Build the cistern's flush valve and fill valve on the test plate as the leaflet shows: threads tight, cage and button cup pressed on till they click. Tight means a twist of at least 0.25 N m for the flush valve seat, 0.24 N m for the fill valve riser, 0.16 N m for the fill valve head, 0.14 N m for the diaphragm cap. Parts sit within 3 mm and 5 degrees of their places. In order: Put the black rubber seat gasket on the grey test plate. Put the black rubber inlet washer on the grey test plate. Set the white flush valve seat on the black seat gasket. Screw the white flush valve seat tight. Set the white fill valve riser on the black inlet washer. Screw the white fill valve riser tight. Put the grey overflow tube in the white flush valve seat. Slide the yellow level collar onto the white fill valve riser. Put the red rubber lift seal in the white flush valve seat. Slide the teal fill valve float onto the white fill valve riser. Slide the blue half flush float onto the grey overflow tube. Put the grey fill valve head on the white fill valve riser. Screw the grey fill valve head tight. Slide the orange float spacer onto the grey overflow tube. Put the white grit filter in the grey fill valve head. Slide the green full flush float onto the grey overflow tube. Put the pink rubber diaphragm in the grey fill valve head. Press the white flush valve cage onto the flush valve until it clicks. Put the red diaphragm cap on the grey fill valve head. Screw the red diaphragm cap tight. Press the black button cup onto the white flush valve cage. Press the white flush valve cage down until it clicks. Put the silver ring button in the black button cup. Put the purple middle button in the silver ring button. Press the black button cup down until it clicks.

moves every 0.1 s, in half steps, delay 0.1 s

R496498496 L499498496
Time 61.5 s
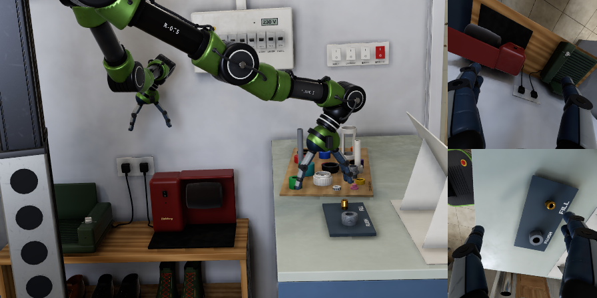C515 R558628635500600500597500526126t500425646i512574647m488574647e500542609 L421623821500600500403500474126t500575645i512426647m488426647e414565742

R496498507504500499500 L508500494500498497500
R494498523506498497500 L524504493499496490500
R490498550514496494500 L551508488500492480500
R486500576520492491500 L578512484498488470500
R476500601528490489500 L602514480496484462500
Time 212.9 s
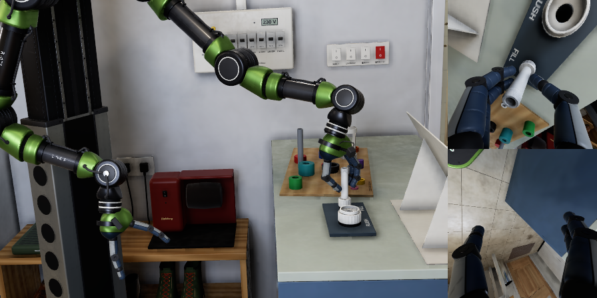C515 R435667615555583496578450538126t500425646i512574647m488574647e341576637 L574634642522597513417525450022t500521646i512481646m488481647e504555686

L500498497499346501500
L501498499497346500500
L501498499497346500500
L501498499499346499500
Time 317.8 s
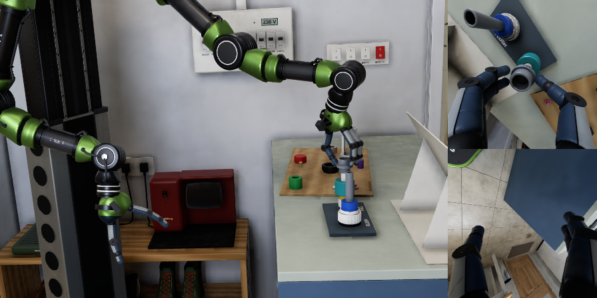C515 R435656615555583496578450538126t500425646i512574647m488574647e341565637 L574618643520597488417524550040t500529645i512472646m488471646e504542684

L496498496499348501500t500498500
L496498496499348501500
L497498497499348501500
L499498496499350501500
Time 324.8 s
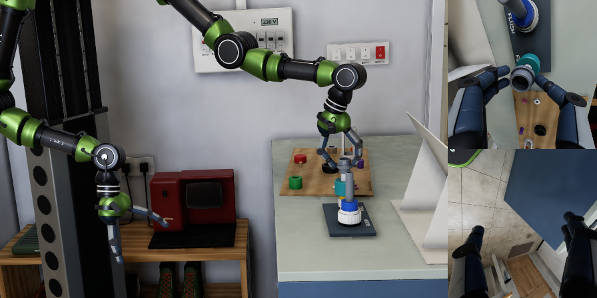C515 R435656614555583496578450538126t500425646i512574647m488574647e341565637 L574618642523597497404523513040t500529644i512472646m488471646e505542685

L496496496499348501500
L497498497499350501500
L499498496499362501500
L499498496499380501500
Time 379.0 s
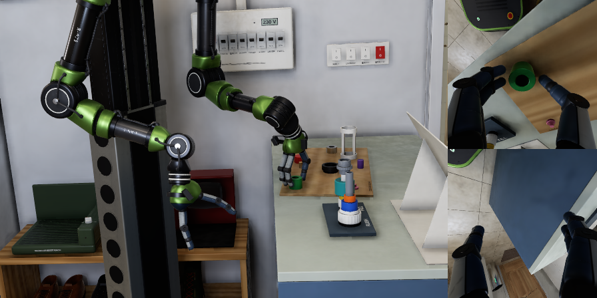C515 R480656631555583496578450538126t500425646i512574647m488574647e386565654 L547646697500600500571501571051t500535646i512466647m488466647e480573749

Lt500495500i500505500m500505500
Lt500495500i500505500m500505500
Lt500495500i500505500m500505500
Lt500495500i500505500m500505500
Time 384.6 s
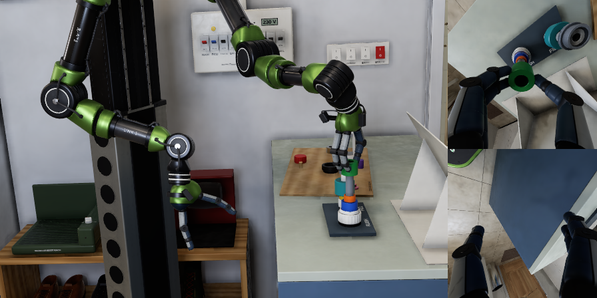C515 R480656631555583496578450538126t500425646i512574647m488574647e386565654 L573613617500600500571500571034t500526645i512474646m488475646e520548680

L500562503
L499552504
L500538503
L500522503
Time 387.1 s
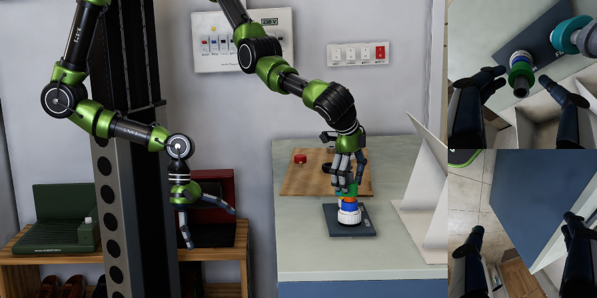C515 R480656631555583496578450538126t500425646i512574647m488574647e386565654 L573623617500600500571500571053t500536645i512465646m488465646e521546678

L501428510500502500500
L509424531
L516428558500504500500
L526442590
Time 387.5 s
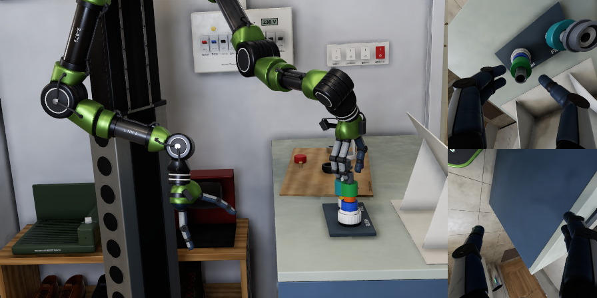C515 R480656631555583496578450538126t500425646i512574647m488574647e386565654 L574612620500600500571500570053t500536645i512465646m488465646e519551683

L532458616500504500500
L537478633500504500500
L540494641500506500500
L539510643501506501500
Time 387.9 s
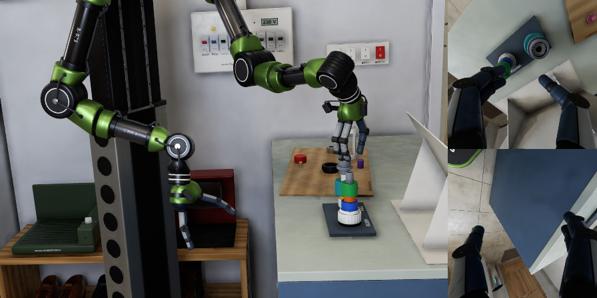C515 R480656631555583496578450538126t500425646i512574647m488574647e386565654 L579607636500600500573500569053t500536645i512465646m488465646e517560697

L537522641501506501500
L536536637500506500500
L534548633501506499500
L533560629501506499500
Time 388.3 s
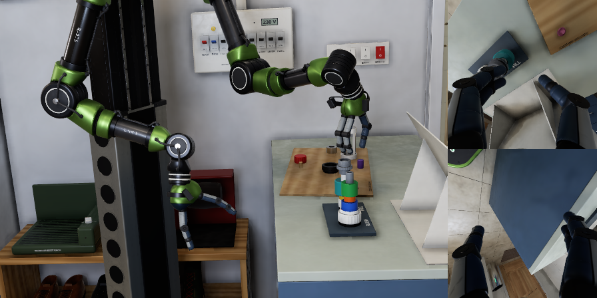C515 R480656631555583496578450538126t500425646i512574647m488574647e386565654 L585611657500600499575501566053t500536645i512465646m488465646e514567711

L530568623
L526580616501504499500
L523586605500504500500
L516586586
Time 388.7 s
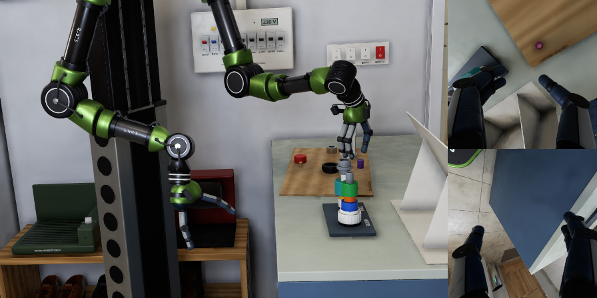C515 R480656631555583496578450538126t500425646i512574647m488574647e386565654 L590624678500600500577500564053t500536645i512465646m488465646e510570721

L512578565
L506564542
L503550523
L499530510500500497500
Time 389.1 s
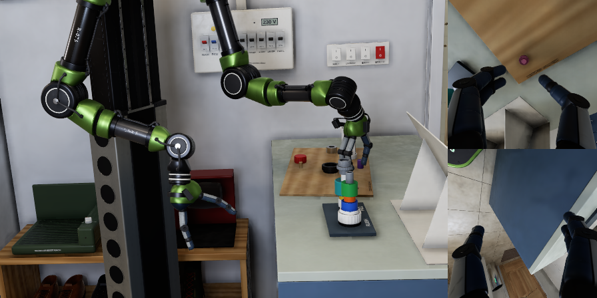C515 R480656631555583496578450538126t500425646i512574647m488574647e386565654 L592635686499600500577501563053t500536645i512465646m488465646e508571724

hold
hold
hold
L499500501
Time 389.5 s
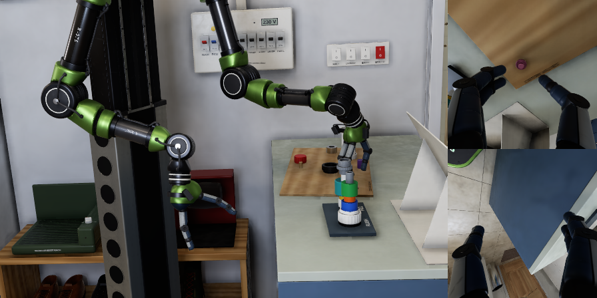C515 R480656631555583496578450538126t500425646i512574647m488574647e386565654 L592637687500600500577500563053t500536645i512465646m488465646e508571725

hold
Lt500496500i500504500m500504500
L499502501t500489500i500511500m500511500
L499508501499500501500t500492498i500506499m500506499
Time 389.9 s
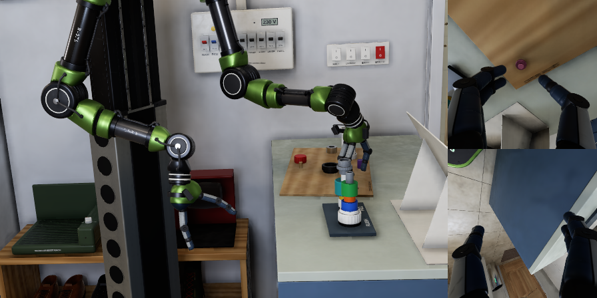C515 R480656631555583496578450538126t500425646i512574647m488574647e386565654 L592637687500600500577500563047t500533646i512469646m488468646e508571725

L497514503t500498500i500502500m500502500
L497520503499502501500t500498500i500501500m500501500
L497532503499502501500t500487497i500510498m500510498
L496544501t500498500i500502500m500502500
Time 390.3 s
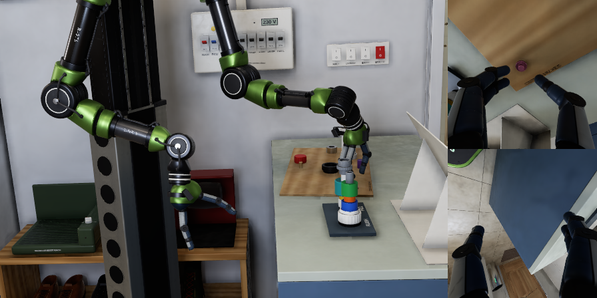C515 R480656631555583496578450538126t500425646i512574647m488574647e386565654 L592641687499600499578501563035t500526645i512474646m488473646e508571725

L497548503499500501500t500498500i500502500m500502500
L497546503t500489497i500510498m500510498
L499532501t500501501i500500501m500500501
Lt500493498i500505499m500505499
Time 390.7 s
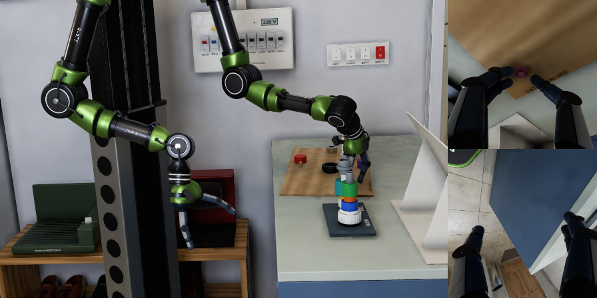C515 R480656631555583496578450538126t500425646i512574647m488574647e386565654 L592648687498600499578502563019t500517643i512481645m488481645e509571724

Lt500508503i500495502m500495502
hold
Lt500506502
hold
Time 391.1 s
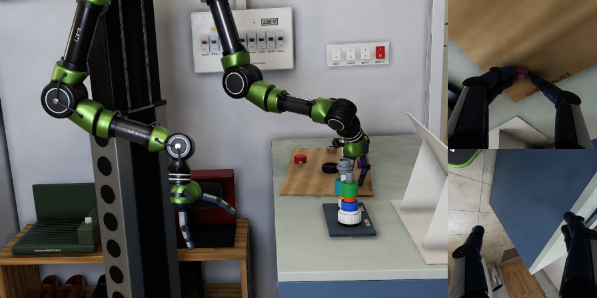C515 R480656631555583496578450538126t500425646i512574647m488574647e386565654 L592649687498600499578502563031t500525646i512477647m488476647e510571724

hold
hold
L497498500
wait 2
Lt500495500i500505500m500505500
hold
Lt500495500i500505500m500505500
Lt500495500i500506500m500506500
Lt500495500i500505500m500505500
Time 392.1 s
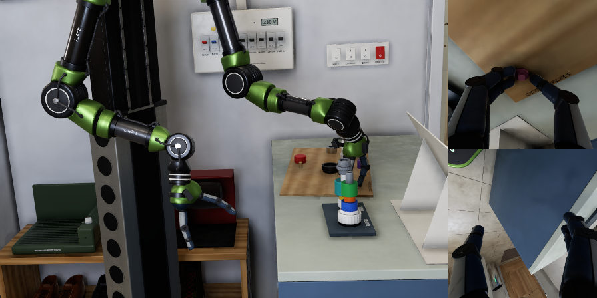C515 R480656631555583496578450538126t500425646i512574647m488574647e386565654 L591649687498600499578502563020t500519646i512482647m488482647e509571724

Lt500495500i500506500m500506500
Lt500495500i500506500m500506500
Lt500499500i500501500m500506500
Lm500506499
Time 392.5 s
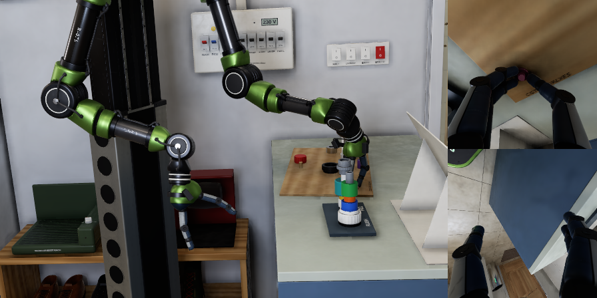C515 R480656631555583496578450538126t500425646i512574647m488574647e386565654 L591648687498600499578502563011t500515646i512486648m488488647e509571724

Lm500506499
Lt500497499i500503499m500502499
L499500501t500493497i500506498m500504498
Lt500492497m500504498
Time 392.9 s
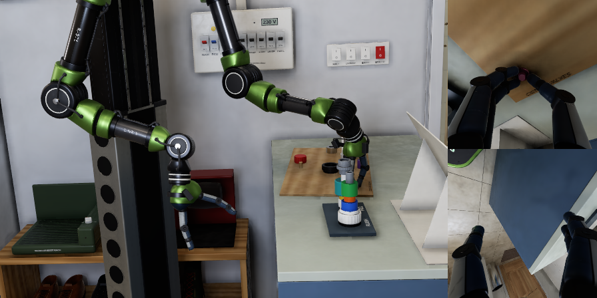C515 R480656631555583496578450538126t500425646i512574647m488574647e386565654 L591649687498600499578502563009t500515645i512487647m488489647e510571724

Lm500505498
Li500505498
Lt500494498i500506498m500506498
Lt500493498i500507498
L499498501m500507497
Lt500493497i500508497
L499496501
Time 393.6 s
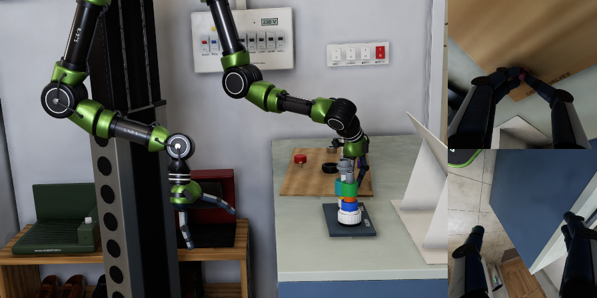C515 R480656631555583496578450538126t500425646i512574647m488574647e386565654 L591648687499600499578502563006t500511644i512487647m488490647e510571724

L499486501
L499472501
L497452494
L494430483
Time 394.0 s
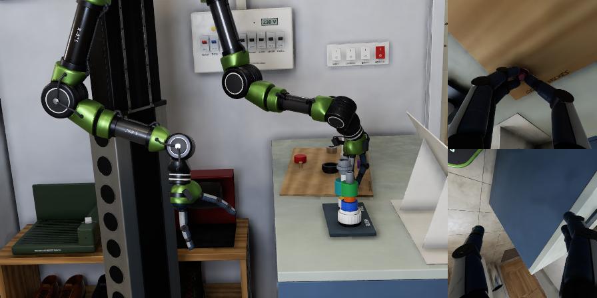C515 R480656631555583496578450538126t500425646i512574647m488574647e386565654 L591644686498600499578502563006t500512644i512487647m488490647e509571724

L490410468
L486396452
L480388438501500499500
L477388427
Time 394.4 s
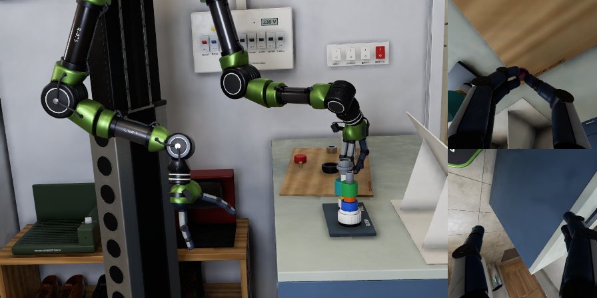C515 R480656631555583496578450538126t500425646i512574647m488574647e386565654 L590630680499600499578501563006t500511644i512487647m488490647e508571723

L473390419
L473396414
L469402407
L466410401
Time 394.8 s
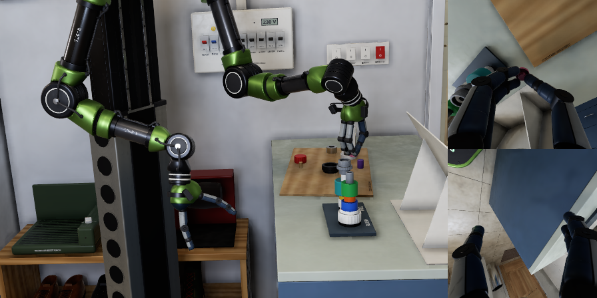C515 R480656631555583496578450538126t500425646i512574647m488574647e386565654 L585612665500600500578500563005t500512644i512487647m488490647e511569716

L464420394500500500500
L461434388
L461456391
L464484403
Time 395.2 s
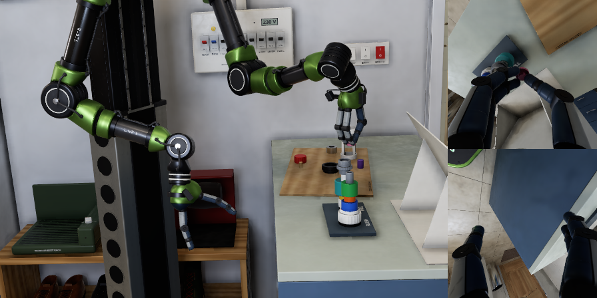C515 R480656631555583496578450538126t500425646i512574647m488574647e386565654 L580603650500600500578500563005t500512644i512487647m488490647e514565705

L471508427
L483528455
L490530479
hold
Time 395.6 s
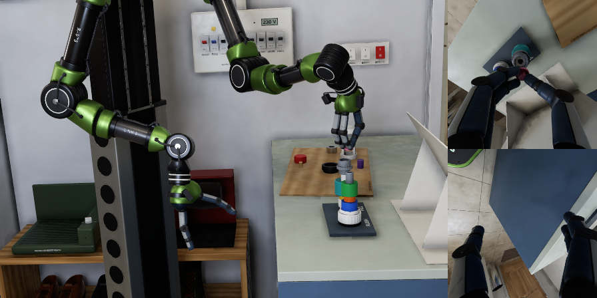C515 R480656631555583496578450538126t500425646i512574647m488574647e386565654 L577606640500600500578500563005t500512644i512487647m488490647e515562700

hold
hold
hold
L499500501
hold
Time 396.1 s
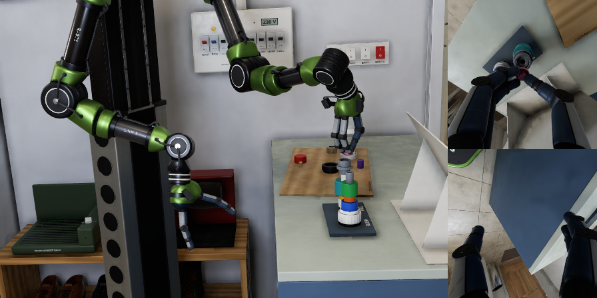C515 R480656631555583496578450538126t500425646i512574647m488574647e386565654 L577607640500600500578500563005t500512644i512487647m488490647e515562700

L494506506
L489514514
L485524518
L486530517
L492526511
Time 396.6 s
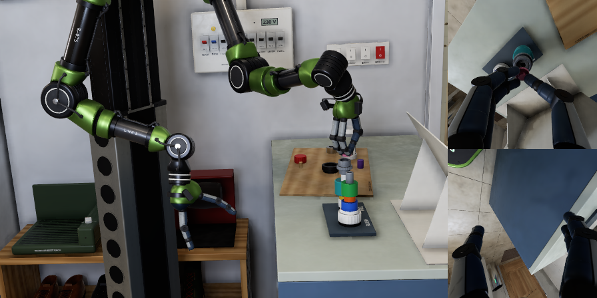C515 R480656631555583496578450538126t500425646i512574647m488574647e386565654 L575609641500600500578500563005t500512644i512487647m488490647e513564702

L496518507
L497508503501500499500
hold
L499500501
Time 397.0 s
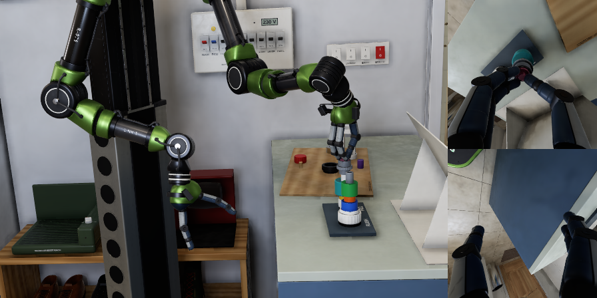C515 R480656631555583496578450538126t500425646i512574647m488574647e386565654 L575612642500600500578500563006t500512644i512487647m488490647e513564702

hold
hold
Lt500497499i500504498m500503498
Lt500511501i500490500m500488500
Lt500527502i500477501m500474501
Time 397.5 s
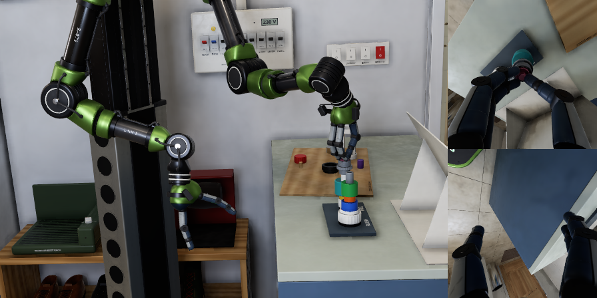C515 R480656631555583496578450538126t500425646i512574647m488574647e386565654 L575612642500600500578499563006t500512644i512487647m488490646e513564702

Lt500532501i500471500m500467500
Li500474500
Li500486499m500486499
hold
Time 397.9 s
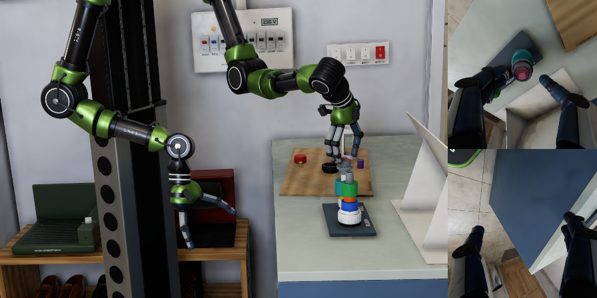C515 R480656631555583496578450538126t500425646i512574647m488574647e386565654 L575612642500600500578499563065t500542646i512459647m488460647e513564702

hold
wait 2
L500490503
L499474504
L503456520
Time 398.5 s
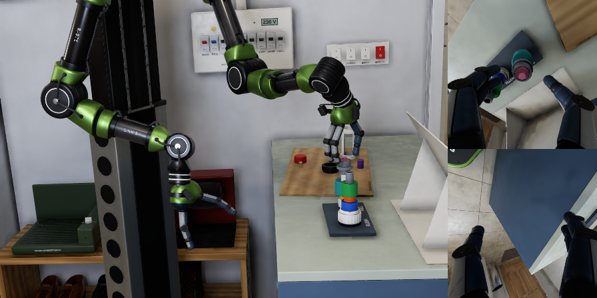C515 R480656631555583496578450538126t500425646i512574647m488574647e386565654 L575611642500600501578499563071t500545645i512456647m488457646e513564702

L510446544
L519446578
L527452609
L533462631500502500500
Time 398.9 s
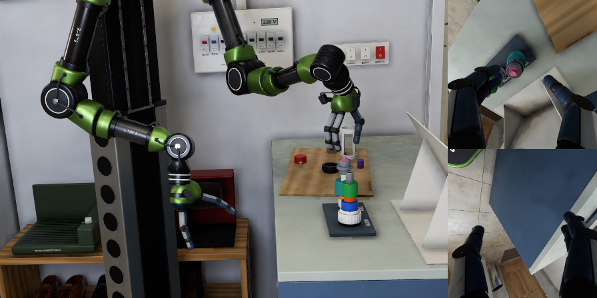C515 R480656631555583496578450538126t500425646i512574647m488574647e386565654 L577603651500600500578500563071t500545645i512456647m488457646e512566708

L535472644501504501500
L535480647
L533486648500506500500
L533490648500506500500
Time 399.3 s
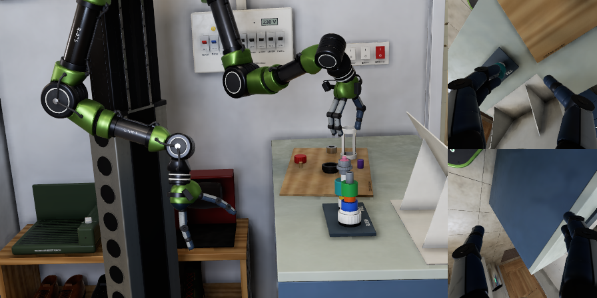C515 R480656631555583496578450538126t500425646i512574647m488574647e386565654 L583600674499600500579500561071t500545645i512456647m488457646e509570719

L535492650501506499500
L533494651501506499500
L533496651501506499500
L532498650501506499500
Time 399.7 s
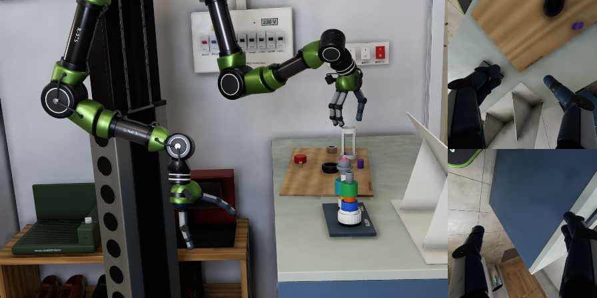C515 R480656631555583496578450538126t500425646i512574647m488574647e386565654 L589599697500600500581501558071t500545645i512456647m488457646e505572728

L532500650501506499500
L530500648501506499500
L529502650
L529502650501504499500
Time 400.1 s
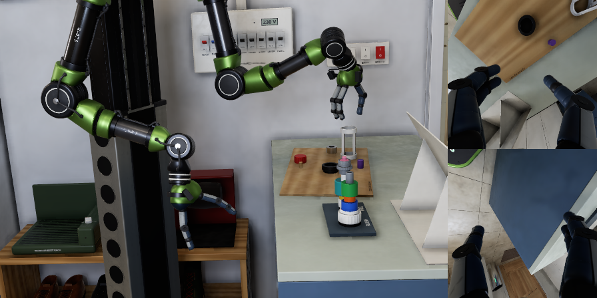C515 R480656631555583496578450538126t500425646i512574647m488574647e386565654 L594599720499600500583501556071t500545645i512456647m488457646e502573734

L529506650
L529508650
L529512650
L529516650
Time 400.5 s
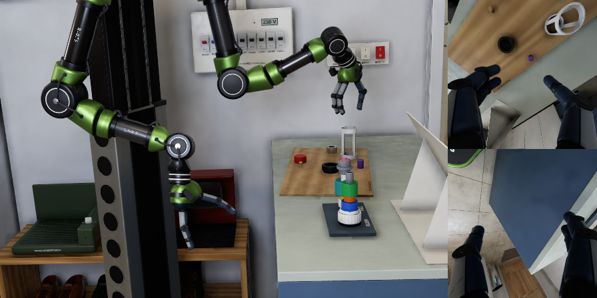C515 R480656631555583496578450538126t500425646i512574647m488574647e386565654 L599600744499600500584501555071t500545645i512456647m488457646e503573737

L527524648
L525534637
L520548622
L513556592
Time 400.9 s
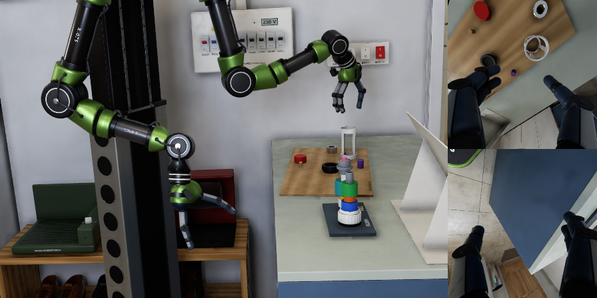C515 R480656632555583496578450538126t500425646i512574647m488574647e386565654 L604605766499600500584501555071t500545645i512456647m488457646e507572741

L506558557
L502548527
L499530510
hold
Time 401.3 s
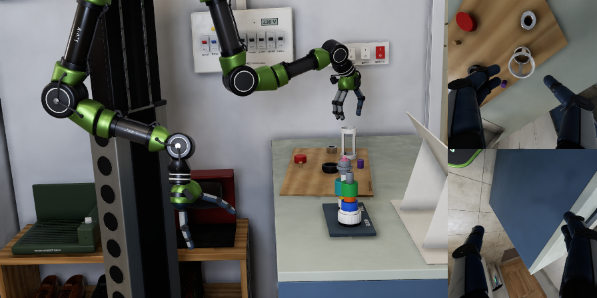C515 R480656632555583496578450538126t500425646i512574647m488574647e386565654 L605613773500600500584500555071t500545645i512456647m488457646e508572742

hold
hold
hold
L496510499
L497524497
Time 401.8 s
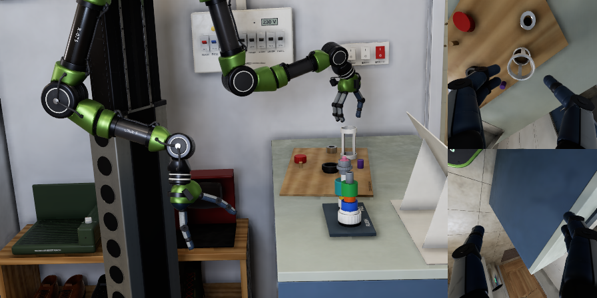C515 R480656632555583496578450538126t500425646i512574647m488574647e386565654 L605614773500600500584500555071t500545645i512456647m488457646e507572742

L497540497
L497552497
L496552499
L497546500
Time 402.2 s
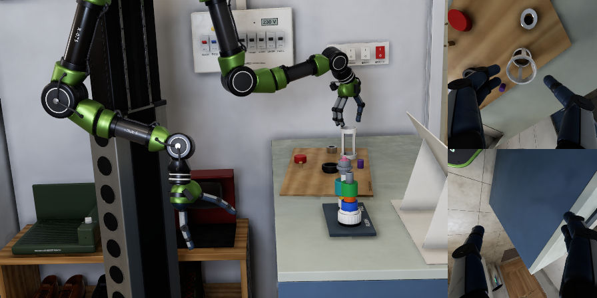C515 R480656631555583496578450538126t500425646i512574647m488574647e386565654 L605621773500600500584500555071t500545645i512456647m488457646e506572742

L497530500
L497516500499500499500
hold
hold
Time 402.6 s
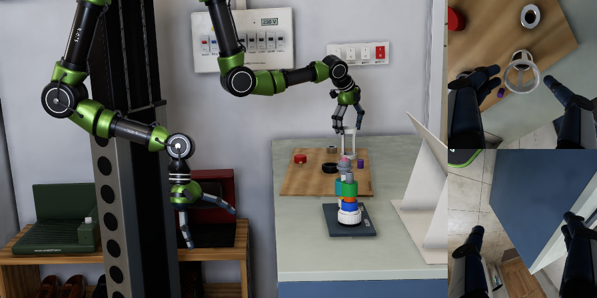C515 R480656632555583496578450538126t500425646i512574647m488574647e386565654 L604626772500600500584500555071t500545645i512456647m488457646e506572742

hold
Lt500496500i500504500m500504500
Lt500495500i500505500m500505500
Lt500495500i500505500m500505500
Lt500495500i500505500m500505500
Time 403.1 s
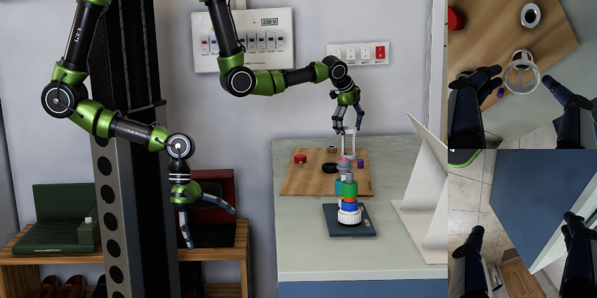C515 R480656632555583496578450538126t500425646i512574647m488574647e386565654 L604626772500600500584500555062t500540645i512461647m488461646e506572741

Lt500495500i500505500m500505500
Lt500495500i500505500m500505500
Lt500495500i500505500m500505500
Lt500500501i500505500m500505500
Lt500497500i500502500m500502500
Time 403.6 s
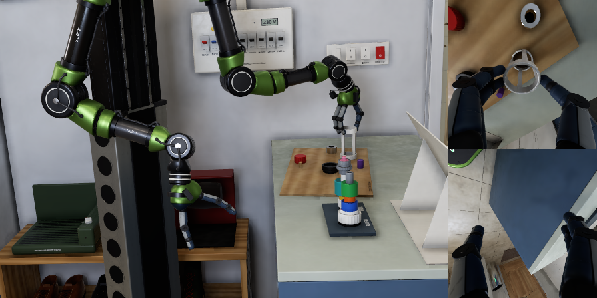C515 R480656632555583496578450538126t500425646i512574647m488574647e386565654 L604626772500600500584500555054t500537646i512466647m488466647e506572741

Lt500492498i500505499m500505499
Lt500485497i500508499m500507499
Lt500485497i500510498m500509498
L497496500i500512498m500511498
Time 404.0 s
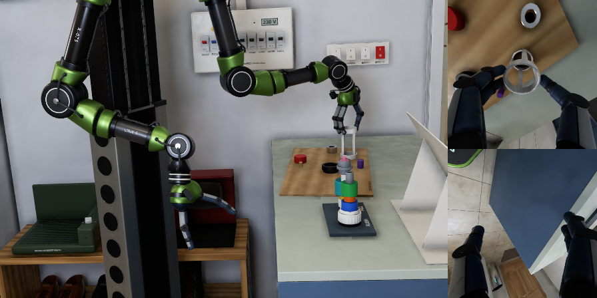C515 R480656632555583496578450538126t500425646i512574647m488574647e386565654 L604626772500600500584500555052t500535645i512465647m488466647e506572741

L497482500
L497464497
L496446487
L494436472
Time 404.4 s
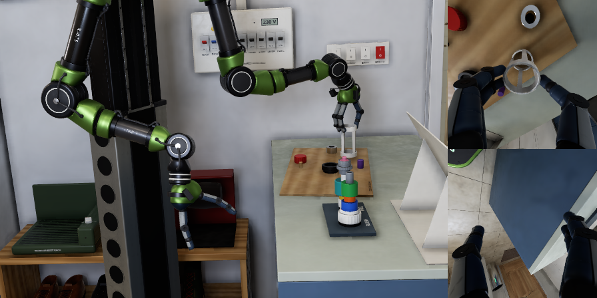C515 R480656632555583496578450538126t500425646i512574647m488574647e386565654 L604622772500600500584500555051t500534645i512465647m488466647e506572741

L488430441
L484430411
L477436387
L475442374
